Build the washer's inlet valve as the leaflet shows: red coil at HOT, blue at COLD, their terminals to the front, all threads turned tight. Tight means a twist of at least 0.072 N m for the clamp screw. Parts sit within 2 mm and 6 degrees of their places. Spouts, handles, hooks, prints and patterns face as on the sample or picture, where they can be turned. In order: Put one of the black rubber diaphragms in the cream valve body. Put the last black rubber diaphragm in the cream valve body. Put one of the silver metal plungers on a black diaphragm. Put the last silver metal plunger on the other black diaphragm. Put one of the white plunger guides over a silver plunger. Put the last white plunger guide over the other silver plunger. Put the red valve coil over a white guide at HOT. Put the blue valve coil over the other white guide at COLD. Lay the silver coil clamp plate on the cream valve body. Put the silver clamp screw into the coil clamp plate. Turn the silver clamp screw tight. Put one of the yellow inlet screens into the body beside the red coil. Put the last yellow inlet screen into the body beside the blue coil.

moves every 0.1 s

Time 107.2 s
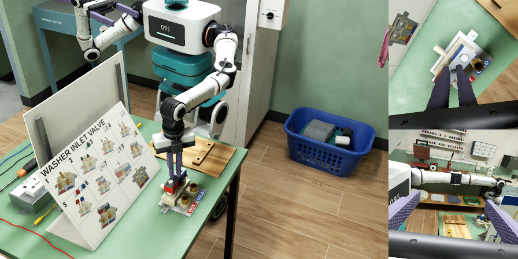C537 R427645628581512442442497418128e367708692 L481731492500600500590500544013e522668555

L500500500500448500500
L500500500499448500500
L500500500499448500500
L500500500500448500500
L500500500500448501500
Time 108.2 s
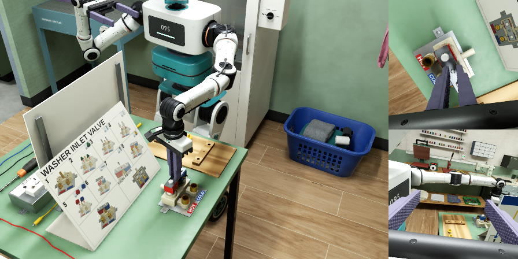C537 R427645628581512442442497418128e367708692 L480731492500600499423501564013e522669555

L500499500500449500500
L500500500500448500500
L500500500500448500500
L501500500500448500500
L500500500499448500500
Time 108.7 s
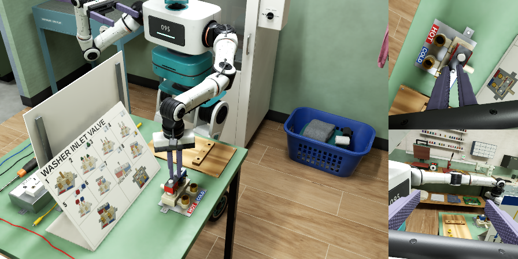C537 R427645628581512442442497418128e367708692 L481731492500600500404500471013e521669555

L499500500499448500500
L500500500500448500500
L500500500500448500500
L500500500500452500500
L500500500500458500500
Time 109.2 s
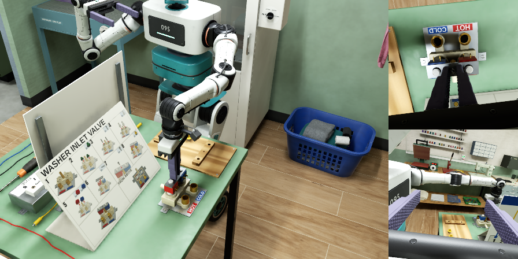C537 R427645628581512442442497418128e367708692 L481731492501600500469500405013e521670555

L500500500500470500500
L500500500500487500500
hold
hold
L500500500500500500486
hold
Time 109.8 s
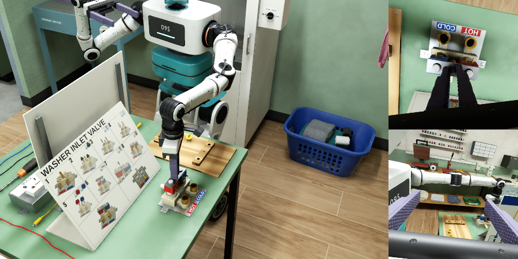C537 R427645628581512442442497418128e367708692 L481731492501600500487500401012e521670555

hold
hold
L500500500500508500500
L500500500500523500500
L500500500500537500500
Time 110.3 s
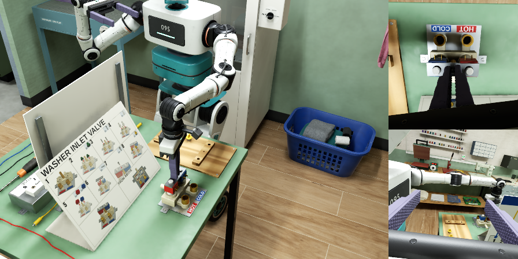C537 R427645628581512442442497418128e367708692 L481731492501600500464500407008e521670555

L500500500500546500500
L500500500500551500500
L500500500500552500500
L500500500500552500500
L500500500500552500500
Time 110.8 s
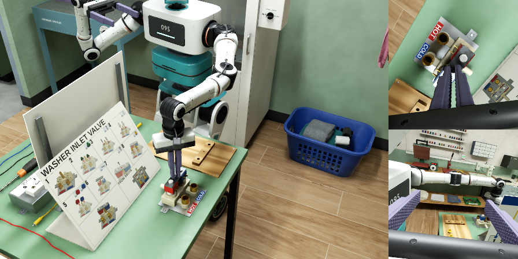C537 R427645628581512442442497418128e367708692 L481731492500600499403500477008e522669555

L500500499501552500500
L499500499501552500500
L499500499500552500500
L499500499499552500500
L499500500500552500500
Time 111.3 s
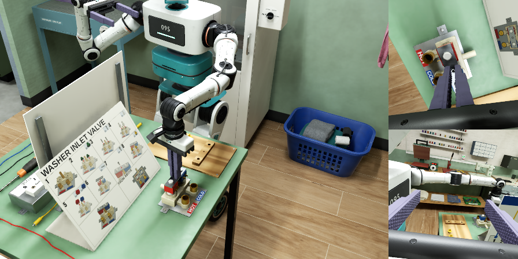C537 R427645628581512442442497418128e367708692 L481731492501600500428500569008e522669555

L499500500500553500500
L499500500500553500500
L499500500500552500500
L499499500500552500500
L499499500501552500500
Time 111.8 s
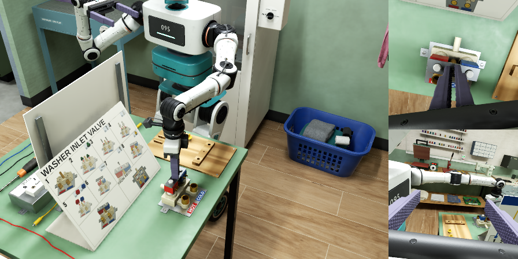C537 R427645628581512442442497418128e367708692 L481731492501600499519501598008e522668555

L498499500501552500500
L498499500500552500500
L499499501500553500500
L499499501501553500500
L499499501501552500500
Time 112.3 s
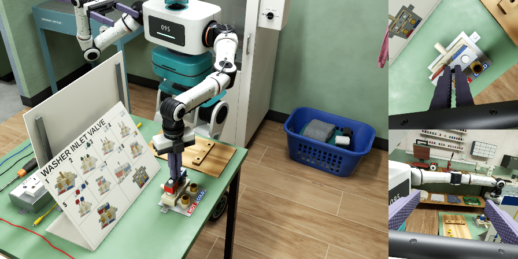C537 R427645628581512442442497418128e367708692 L481731492500600500593500537008e522668555

L499499501501552500500
L499499501500549500500
L499499501500542500500
L499499501500529500500
L499499501501513500500
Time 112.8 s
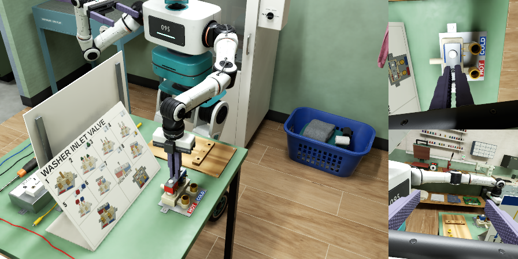C537 R427645628581512442442497418128e367708692 L481731492500600499594500465008e522668555

hold
L500499501500500500500
hold
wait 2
L499499501500500500510
L500499501500500500506
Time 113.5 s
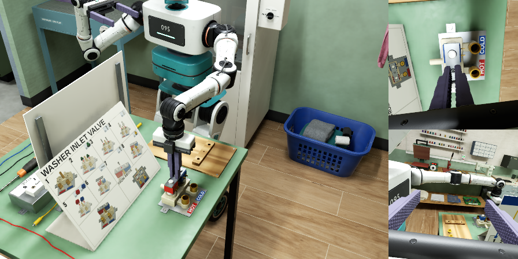C537 R427645628581512442442497418128e367708692 L481731492500600499593500464008e522668555

hold
hold
hold
L500501500501500500500
L500501500501491500500
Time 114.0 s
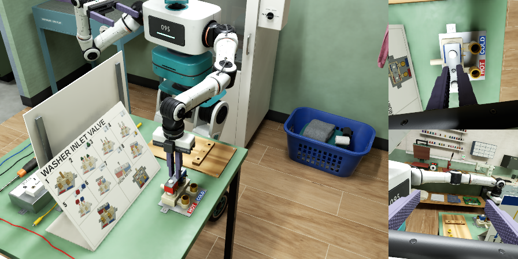C537 R427645628581512442442497418128e367708692 L481731492500600500593500463014e522668555

L500500500500476500500
L500500500500463500500
L500500500500455500500
L500500500500450500500
L500500500500448500500
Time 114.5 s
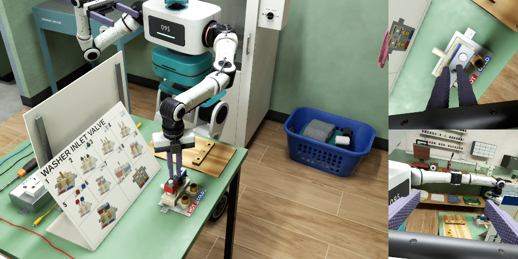C537 R427645628581512442442497418128e367708692 L480731492500600500594500533014e521668555

L500500500500448500500
L500500500500448500500
L500500500500448500500
L500500500500448500500
L500500500500448500500
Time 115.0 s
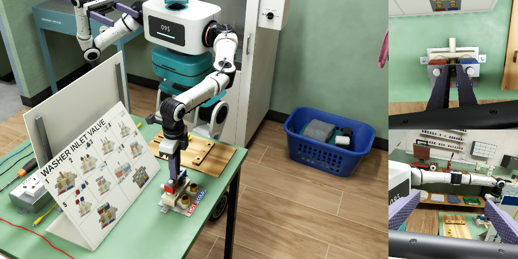C537 R427645628581512442442497418128e367708692 L481731492500600500523500597014e521668555

L500500500500448500500
L500500500500448500500
L500500500500449500500
L500500500500449499500
L500500500500448499500
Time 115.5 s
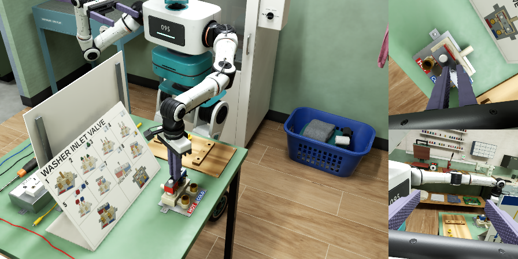C537 R427645628581512442442497418128e367708692 L481731492500600501432500573014e521668555

L500500500499448500500
L500500500499448500500
L500500500500448500500
L499500500500448500500
L500500500500448500500
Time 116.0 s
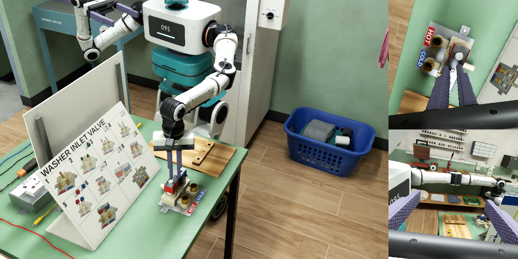C537 R427645628581512442442497418128e367708692 L480731492500600500402500482014e521669555

L500500500500448500500
L501500500500448500500
L500500500500448499500
L500500500500452499500
L499500500500458500500e499504501
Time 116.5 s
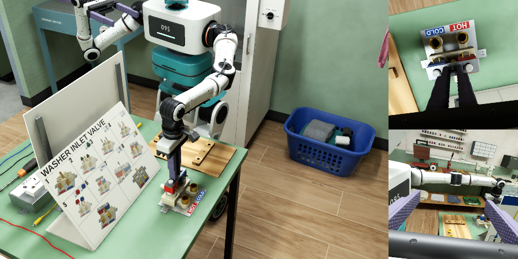C537 R427645628581512442442497418128e367708692 L480731492500600500459500409014e521669555

L501500500500470500500
L501500500500487500500
hold
hold
L500500500500500500486
hold
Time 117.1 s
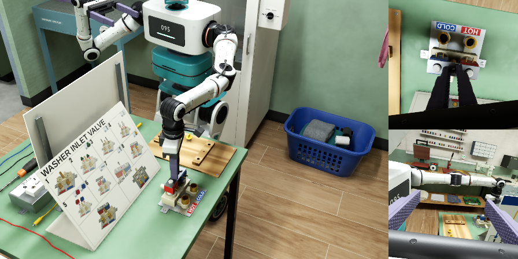C537 R427645628581512442442497418128e367708692 L481731492500600500486500401014e521670555

hold
hold
hold
hold
L500500500500509500500
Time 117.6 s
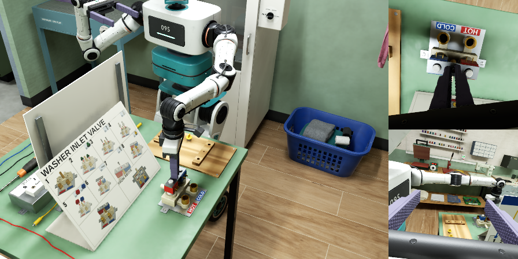C537 R427645628581512442442497418128e367708692 L481731492500600500484500401007e521670555

L500500500500523500500
L500500500500536500500
L500500500500546500500
L500500500500551500500
L500500500500552500500
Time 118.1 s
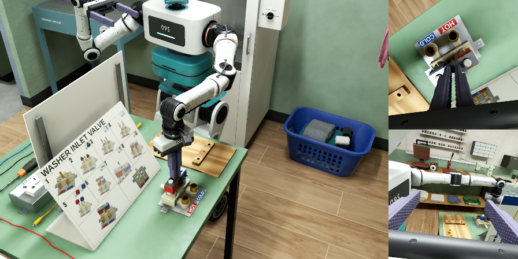C537 R427645628581512442442497418128e367708692 L481731492500600500418500442007e521670555

L500500500500552500500
L500500500500552500500
L499500500500552500500
L499500500501552500500
L499500500501552500500
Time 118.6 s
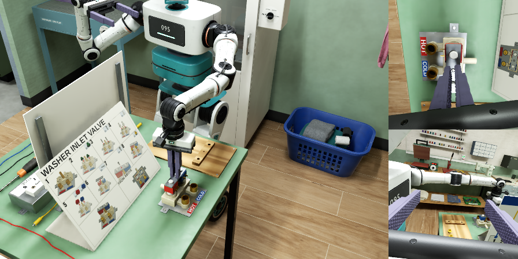C537 R427645628581512442442497418128e367708692 L481731492501600501407500537007e521669555

L499500500500553500500
L499500500500553501500
L499500500500552501500
L499500500500552501500
L498500500501552501500
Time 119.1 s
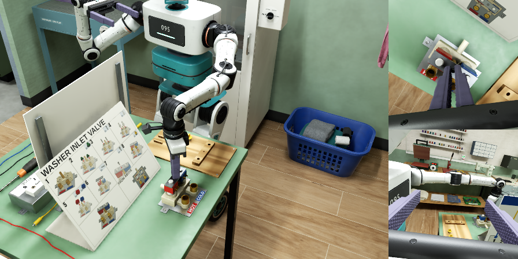C537 R427645628581512442442497418128e367708692 L481731492500600500482500598007e522669555

L498500500501552500500
L498500501500552500500
L498500501500552501500
L499500501501553501500
L499500501501553500500
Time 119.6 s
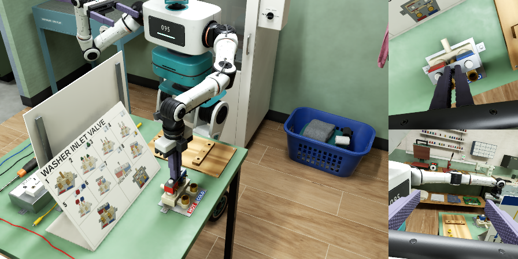C537 R427645628581512442442497418128e367708692 L481731492500600500573500569007e521668555

L498500501501552500500
L499500501501552500500
L499500501500552501500
L499500501500549501500
L499500501501542500500
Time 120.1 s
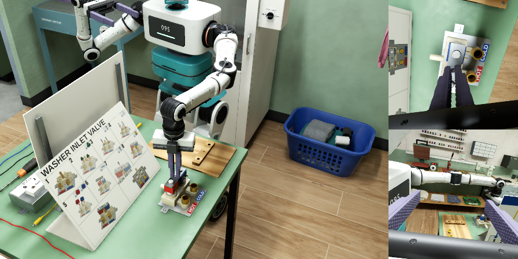C537 R427645628581512442442497418128e367708692 L481731492500600500598500480007e522668555

L499500501501529500500
L499500501500513500500
hold
hold
L499500501501500500500
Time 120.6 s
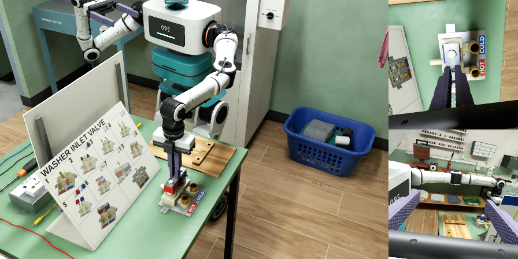C537 R427645628581512442442497418128e367708692 L481731492500600500592500462007e522668555

hold
hold
hold
L499500501500500500510
L499500501500500500506
hold
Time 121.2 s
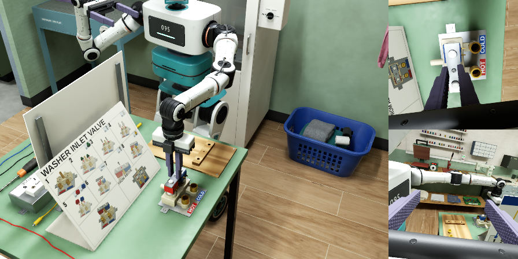C537 R427645628581512442442497418128e367708692 L480731492500600500592500461017e521668555

L501500501500499500500
hold
hold
L500500500500491500500
L500500500500476500500
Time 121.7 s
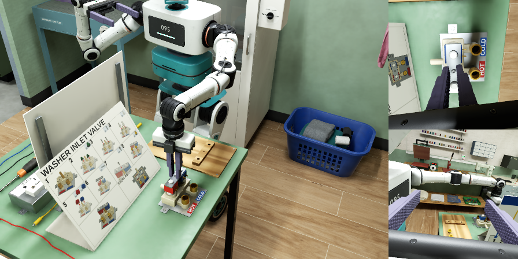C537 R427645628581512442442497418128e367708692 L481731492500600500596500472013e522668555

L500500500500463500500
L500500500500454500500
L500500500500450500500
L500500500500448500500
L500500500500447500500
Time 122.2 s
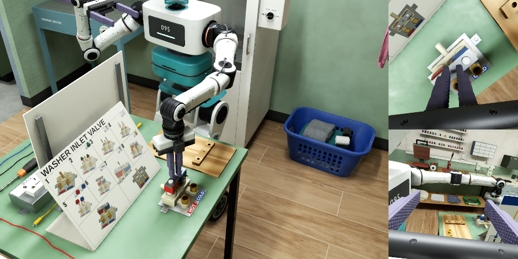C537 R427645628581512442442497418128e367708692 L481731492500600500581500559013e522668555

L500500500500447500500
L500500500500448500500
L499500500500448500500
L499500500500448500500
L500500500500448500500
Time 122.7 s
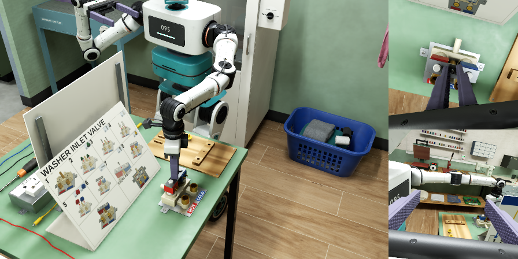C537 R427645628581512442442497418128e367708692 L480731492500600501494499600013e521668555

L501500499500448499500
L500500499500447499500
L499500500499447500500
L500500500499448500500
L501500500500448500500
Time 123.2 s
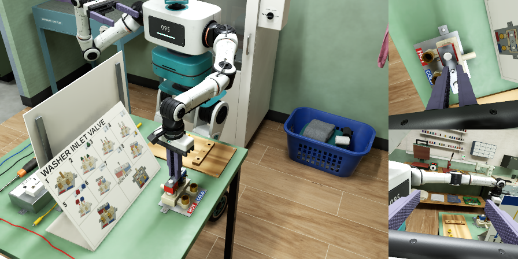C537 R427645628581512442442496418128e367708692 L481731492500600500413500549013e521669555

L500500500500448500500
L500501500500448500500
L500500500500447500500
L500500500500447500500
L500500500500448499500
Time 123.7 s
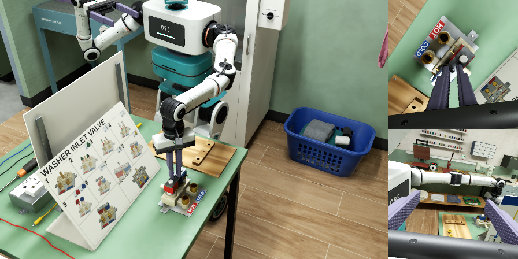C537 R427645628581512442442497418128e367708692 L481731492500600500412500452013e521669555

L501500500500448499500
L500500500500448500500
L500500500500451500500
L500500500500457500500
L500500501500470500500
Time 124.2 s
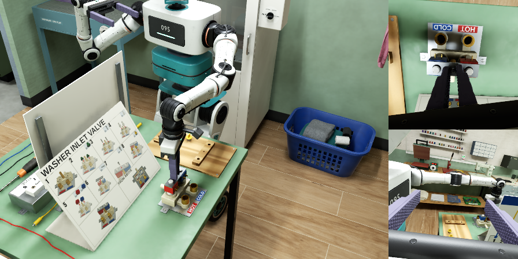C537 R427645628581512442442497418128e367708692 L480731492500600500481500402013e521670555

L501500500500487500500
L500500500
hold
L499500500500500500486
L500500500
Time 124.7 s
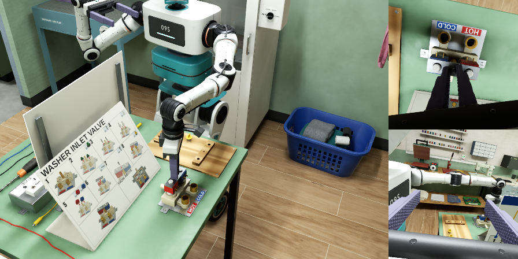C537 R427645628581512442442497418128e367708692 L480731492500600500488500401013e521670555

hold
hold
hold
hold
L501500500500509500500
L501500500500523500500
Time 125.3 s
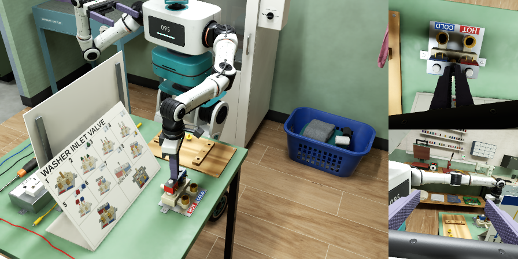C537 R427645628581512442442497418128e367708692 L480731492500600500477500403007e521670555

L501500500500536500500
L500500500500546500500
L500500500500551500500
L500500500500552500500
L500500500500552500500
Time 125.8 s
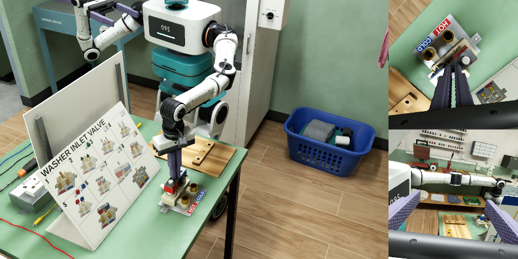C537 R427645628581512442442497418128e367708692 L481731493500600501409500458007e521669555

L500500499500552500500
L500500499500552500500
L499500499500552500500
L499500499500552501500
L499500499500552501500
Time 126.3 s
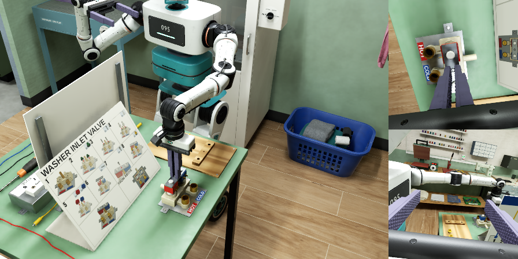C537 R427645628581512442442496418128e367708692 L481731493500600501415500553007e521669555

L499500499500552501500
L498500499500553501500
L498500500500553501500
L498500500500552501500
L498499500500552501500
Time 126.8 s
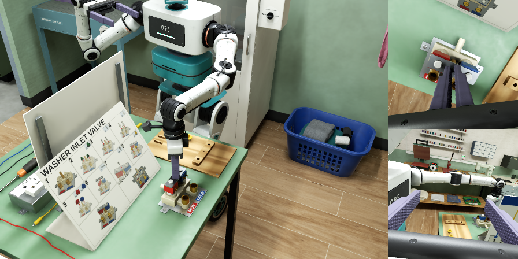C537 R427645628581512442442497418128e367708692 L481731492500600500499500600007e522668555

L498499500500552501500
L498499501500552500500
L498499501501553500500
L498499501501553500500
L498499502501552501500
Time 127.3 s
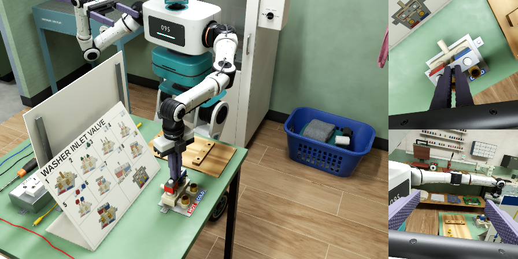C537 R427645628581512442442497418128e367708692 L481731492501600500584500555007e521668555

L498499502501552501500
L498499502501552500500
L499499502500549500500
L499499502500543500500
L499499502501530500500
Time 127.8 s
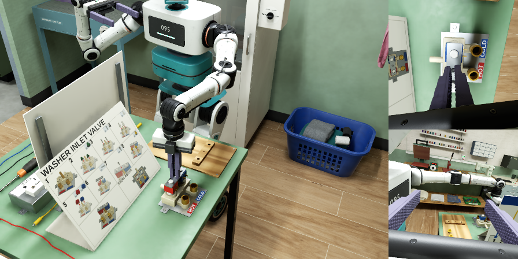C537 R427645628581512442442497418128e367708692 L481731492500600499595500470007e522668555

L499499502501513500500
hold
hold
L500499502501500500510
L500499502501500500507
hold
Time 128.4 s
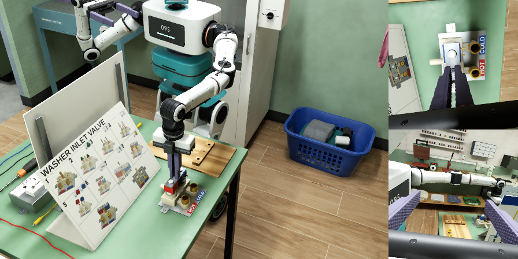C537 R427645628581512442442497418128e367708692 L481731492500600500593500463007e521668555

hold
L500500501500499500500
hold
hold
hold
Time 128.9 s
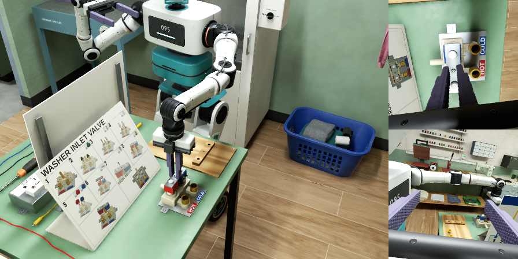C537 R427645628581512442442497418128e367708692 L481731492500600500593500464014e522668555

L500500500500492500500
L500500500500477500500
L500501500500463500500
L500501500500454500500
L499500500500450500500
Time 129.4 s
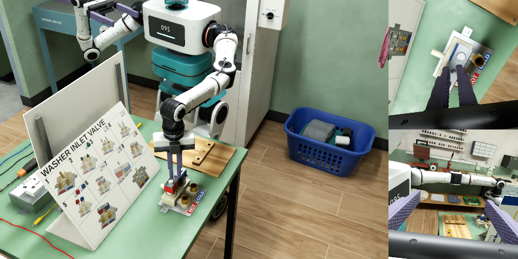C537 R427645628581512442442497418128e367708692 L481732492500600500597500524014e522668555

L500499500500448500500
L500500500500448500500
L500500500500448500500
L500500500500448500500
L500500500500448500500
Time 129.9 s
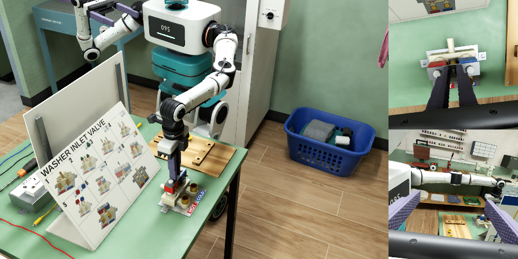C537 R427645628581512442442497418128e367708692 L480731492500600500533500594014e521668555

L500500500500448500500
L500500500500448500500
L500500500500448500500
L500500500500448499500
L500500500500448499500
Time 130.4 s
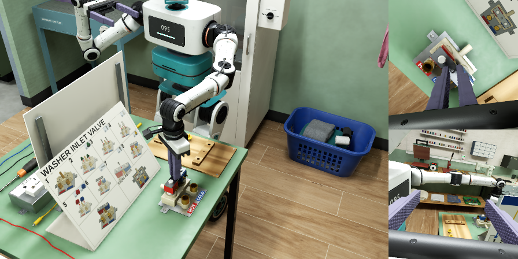C537 R427645628581512442442497418128e367708692 L480731492500600501438500579014e521668555

L500500500499449500500
L501500500499449500500
L500500499500448500500
L499500500500448500500
L499500500500448500500
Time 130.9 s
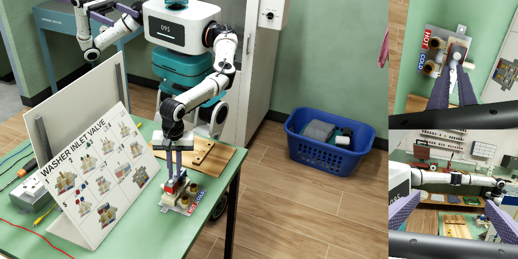C537 R427645628581512442442497418128e367708692 L480731492500600500400500492014e521669555

L501500500500448500500
L500500500500448500500
L500500500500448499500
L500500500500448499500
L500500500500452500500
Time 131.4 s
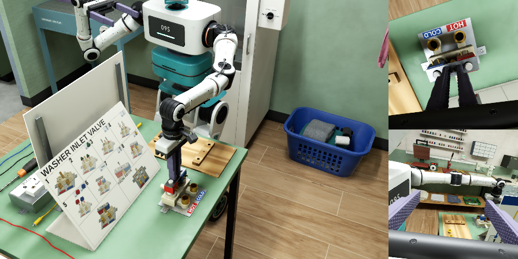C537 R427645628581512442442497418128e367708692 L480731492500600500452500412014e521669555

L501500500500458500500e501504501
L501500500500470500500
L500500501500487500500
hold
L500500500500500500500
L499500500500500500486
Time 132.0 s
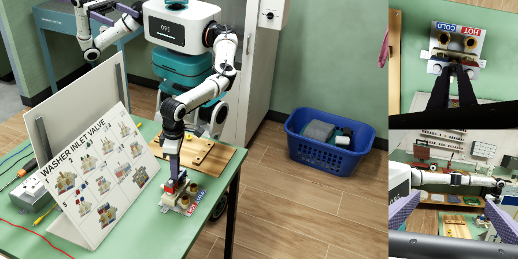C537 R427645628581512442442497418128e367708692 L481731492500600500486500401014e521670555

L499500500
hold
hold
hold
hold
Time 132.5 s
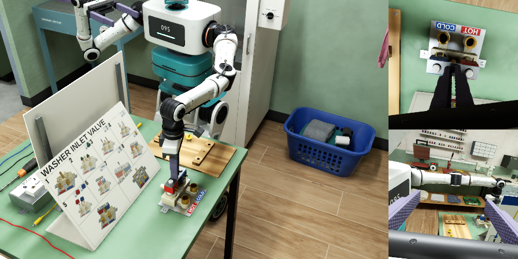C537 R427645628581512442442497418128e367708692 L480731492500600500486500401007e521670555

L500500500500508500500
L500500500500523500500
L500500500500537500500
L500500500500546500500
L500500500500551500500
